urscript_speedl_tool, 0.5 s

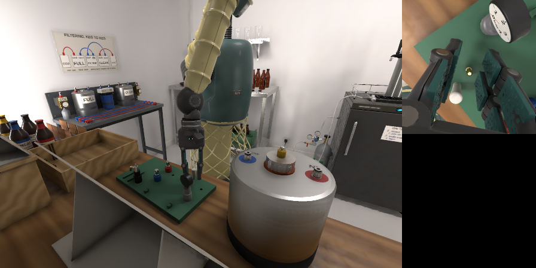R -31 344 510, 1 98 -22, -100 0 -4, 28. Camera 1219, 0 38 93, 100 1 0

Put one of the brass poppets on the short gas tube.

speedl(in_tool([-0.003, 0.006, 0.011, 0.03, -0.20, -0.26]), a=5)
rq_move(190)
